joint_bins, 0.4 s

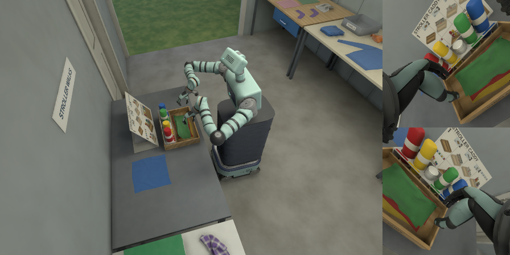R joints 81 54 -56 128 94 -120 124, 470 -99 172, 1 0 -100, 100 2 1, 39, tips 13 13 104, 18 65 105, 3 65 105. L joints 83 53 -58 128 96 -122 129, 467 98 172, 0 1 -100, -100 -2 0, 45, tips 13 -10 104, 18 -68 105, 3 -68 105. Torso joints 198. Base. Camera 605 1130 1356, -9 -63 -77, -97 22 -7

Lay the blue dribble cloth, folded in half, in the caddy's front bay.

127 129 129 128 127 129 126 124 128 128 128 128 128 128 128 128 128 128 127 128 127 128 128 128 144 128 128 128 128 128 128 128 128 128 128 135 175 125
